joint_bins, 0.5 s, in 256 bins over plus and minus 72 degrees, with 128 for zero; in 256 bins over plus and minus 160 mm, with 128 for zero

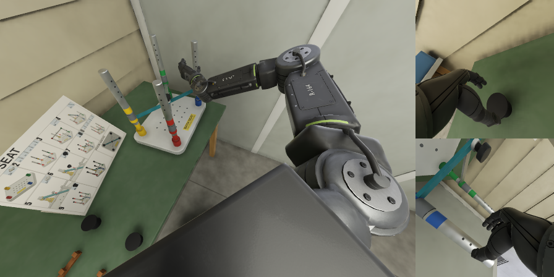R joints 94 45 -120 92 -19 -55 34, 706 -281 309, 76 -65 0, 65 76 0, 52, tips 12 7 104, 17 71 106, 3 72 106, -10 72 102, -23 73 92. L joints 3 57 14 55 26 -57 50, 366 752 70, 0 1 -100, -25 -97 -1, 68, tips 12 1 104, 20 -80 105, 5 -80 105, -8 -34 56, -18 -33 50. Torso joints 653. Base. Camera 116 -34 651, 49 -28 -82, -49 -87 0

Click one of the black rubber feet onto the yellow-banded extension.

128 128 128 128 128 128 128 164 128 128 128 128 128 128 128 128 128 128 128 128 128 128 128 127 128 128 129 128 127 129 215 128 128 128 128 128 128 128 128 128 128 128 128 128 128 128 128 128 128 128
